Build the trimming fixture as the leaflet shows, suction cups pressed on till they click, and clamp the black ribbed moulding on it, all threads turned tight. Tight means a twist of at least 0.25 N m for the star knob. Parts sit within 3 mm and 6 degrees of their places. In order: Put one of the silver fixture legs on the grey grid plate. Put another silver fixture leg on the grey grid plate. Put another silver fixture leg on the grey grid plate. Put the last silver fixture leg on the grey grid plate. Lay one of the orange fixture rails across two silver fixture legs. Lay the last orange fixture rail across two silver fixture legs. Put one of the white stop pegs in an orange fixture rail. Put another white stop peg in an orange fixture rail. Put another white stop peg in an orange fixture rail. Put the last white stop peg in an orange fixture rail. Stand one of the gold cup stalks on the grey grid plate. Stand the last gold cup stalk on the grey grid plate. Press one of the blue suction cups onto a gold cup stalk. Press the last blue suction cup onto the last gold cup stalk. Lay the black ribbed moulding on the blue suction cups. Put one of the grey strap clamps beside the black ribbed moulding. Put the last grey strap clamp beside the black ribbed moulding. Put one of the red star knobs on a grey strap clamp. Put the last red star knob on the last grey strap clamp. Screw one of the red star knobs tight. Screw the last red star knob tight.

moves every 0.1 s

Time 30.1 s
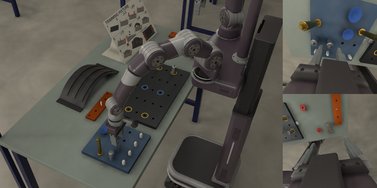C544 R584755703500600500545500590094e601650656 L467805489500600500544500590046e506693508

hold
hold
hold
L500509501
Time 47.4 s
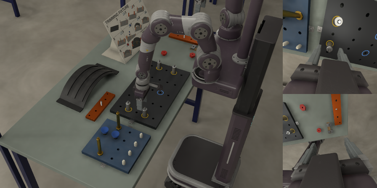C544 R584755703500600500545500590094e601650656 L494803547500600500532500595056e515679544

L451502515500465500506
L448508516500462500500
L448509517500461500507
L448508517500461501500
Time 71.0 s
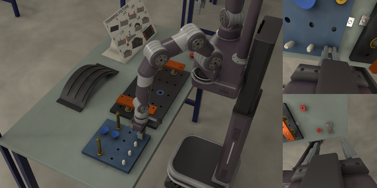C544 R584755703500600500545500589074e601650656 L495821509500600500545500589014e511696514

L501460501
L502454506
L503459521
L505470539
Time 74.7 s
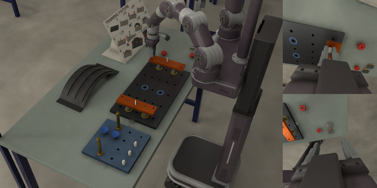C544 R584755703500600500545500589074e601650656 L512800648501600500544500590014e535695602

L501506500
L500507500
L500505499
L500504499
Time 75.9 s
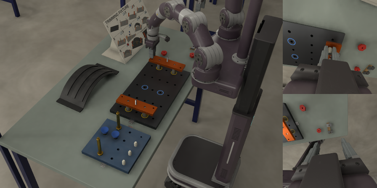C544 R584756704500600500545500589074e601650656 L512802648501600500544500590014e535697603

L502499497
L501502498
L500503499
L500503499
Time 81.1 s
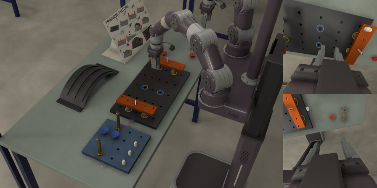C544 R588755666500600500545500589074e605650618 L516790611501600500545500590031e540688563

hold
L498501487
L495503474
L492505460
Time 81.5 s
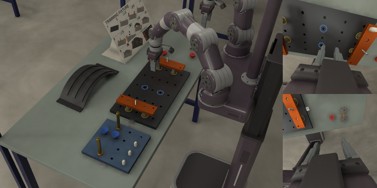C544 R588755666500600500545500589074e605650618 L514791604501600500545500590031e539687561

L490507452
L489508448
L488508447
L488508446
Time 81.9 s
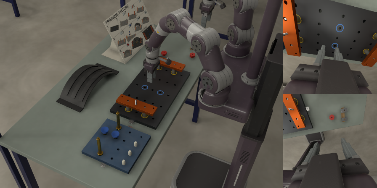C544 R588755666500600500545500589074e605650618 L509795583501600500544499590031e534682552

L489508445500500500503
L489508445
L488508445
L488509446
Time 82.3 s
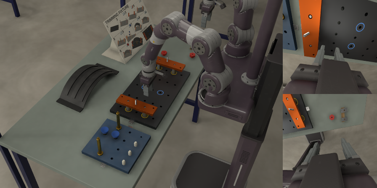C544 R588755666500600500545500589074e605650619 L504799561501600501544499590034e528679541

L488509446
L488508446
L488508445
L488509445
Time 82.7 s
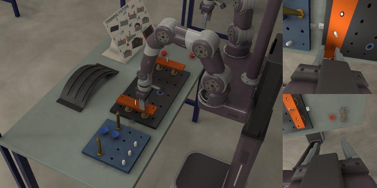C544 R588755666500600500545500589074e605650619 L499802539501600501544499590034e522680529

L488509446
L488509446
L487508446
L488508445
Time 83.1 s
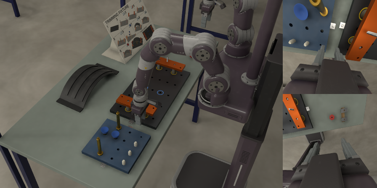C544 R588755666500600500545500589074e605650619 L494806518501600501544499590034e516682514

L488508446
L489508450
L490508456
L493510469499501501500
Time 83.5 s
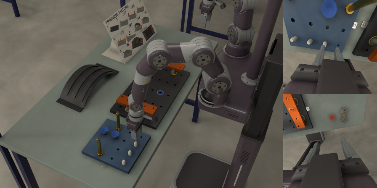C544 R588755666500600500545500589074e605650619 L489810499501600501544499590034e512686500

L496512482
L498509492
hold
hold
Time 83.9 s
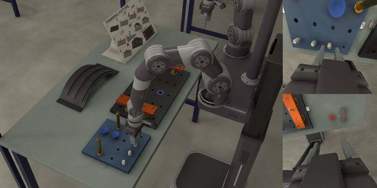C544 R588755666500600500545500589074e604650619 L488813496500600501545499589034e510689496

L501499500
hold
hold
hold
L501509499
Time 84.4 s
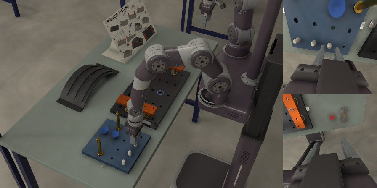C544 R588755666500600500545500589074e604650619 L488813496500600500545500589034e511689496

L501519498500499500500
L501523499
L501519499
L501511500500500500500
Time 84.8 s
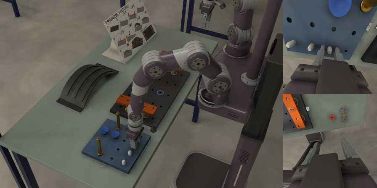C544 R588755666500600500545500589074e604650619 L488821495500600500544500590034e508697496

hold
hold
hold
L501499499500500500465
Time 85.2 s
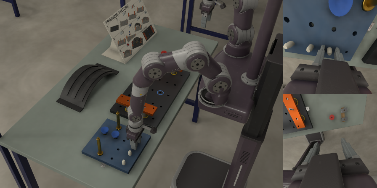C544 R588755666500600500545500589074e605650618 L488822495500600500544500590034e507698496

hold
hold
hold
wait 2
R513499495 L501488500
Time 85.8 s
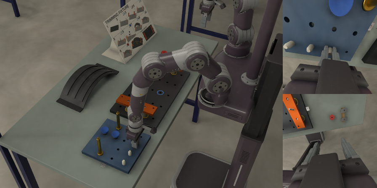C544 R588755666500600500545500589074e604650619 L488822495501600500544499590014e507698496

R526499489 L501475500
R540499484 L501461500
R548499480 L503454504
R553499478 L510459518
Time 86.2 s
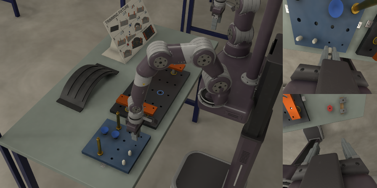C544 R602755660499600500545500589074e611648613 L489808496500600500544500590014e512685497

R554500477 L517469533
R555500478 L521482544
R554500478 L523491548
R551499479 L525497550
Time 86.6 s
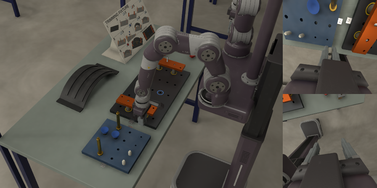C544 R626756650498600500545501589074e618646606 L498799514500600499544501590014e519676509

R545499481 L525498550
R536499485500500498500e510496497 L525499550e508498520
R526500489 L525499550e518499534
R514500493 L525498551e520499535
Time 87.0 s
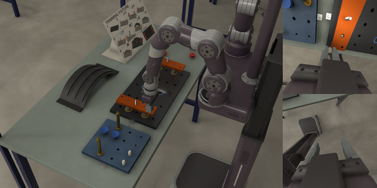C544 R639755645499600501545500589074e623645604 L506799532500600500544500590014e525675523

L525498551e521500534
L525498550e520500532
R500499500 L525499550e520502531
L524498550e521502530
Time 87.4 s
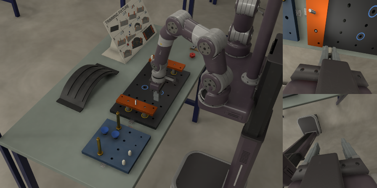C544 R640756645500600500545500589074e623645603 L518798556500600499544501590014e533675537

L525498550e521503529
L525498550e521504528
L525498550
L524498550
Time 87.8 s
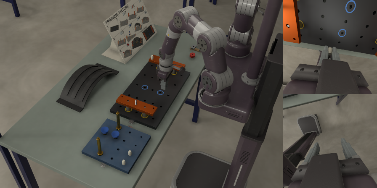C544 R640756645500600500545500589074e623645603 L527798574500600499544501590014e542677549

L524498550
L525498549
L525498549501500500500
L524498549
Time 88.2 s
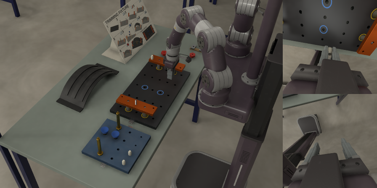C544 R640756645500600500545500589074e623645603 L538797597500600499544501590014e550681559

L524498550
L524498550
L524498549
L522499545
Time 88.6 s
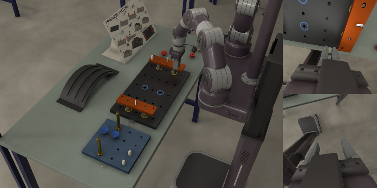C544 R640756645500600500545500589074e622645603 L546796615500600499544501590014e556688568

L520500539
L514505528
L508509516
L503508506
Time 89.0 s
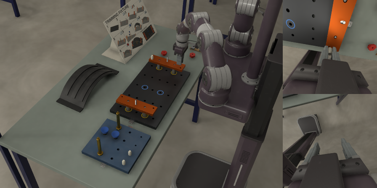C544 R640756645500600500545500589074e622645603 L553798627500600499544500590014e560697574

hold
hold
hold
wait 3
L500499499
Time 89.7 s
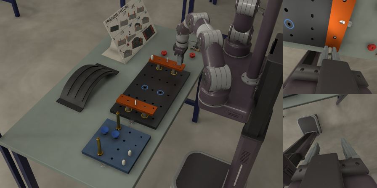C544 R640756645500600500545500589074e622645603 L553799628500600500545500590014e560698574

R500499498
R499499497
hold
hold
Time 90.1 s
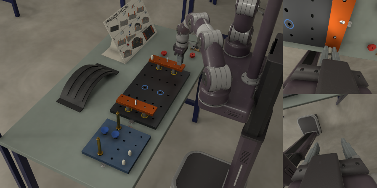C544 R640755644500600500545500589074e622645603 L553799628500600500544500590014e560698574

hold
L503502496
L505506494
L504507494
L502505496
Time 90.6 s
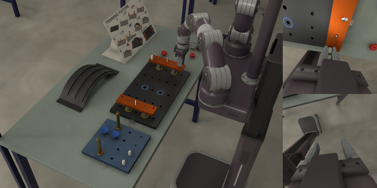C544 R640756644500600500545500589074e622645603 L554802626500600500544500590014e561698574

L501504499
L500504499
hold
hold
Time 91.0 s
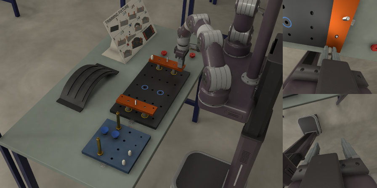C544 R640756644500600500545500589074e622645603 L554803626500600500544500590014e561699574

L500499499
hold
L500500499
L500504499
L500507499
L500505499
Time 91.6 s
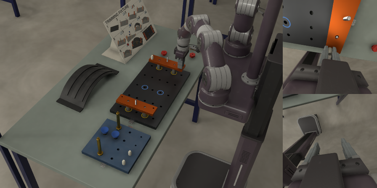C544 R640756644500600500545500589074e622645603 L554805626500600500544500590014e561701575

L500501499500500500517
hold
hold
hold
L500498499
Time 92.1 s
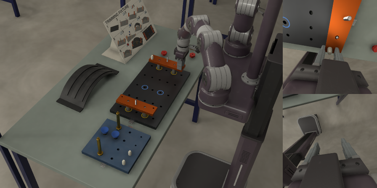C544 R640756644500600500545500589074e622645603 L554805626500600500544500590031e561701575

L500488499
L499477498
L497470493
L493470485
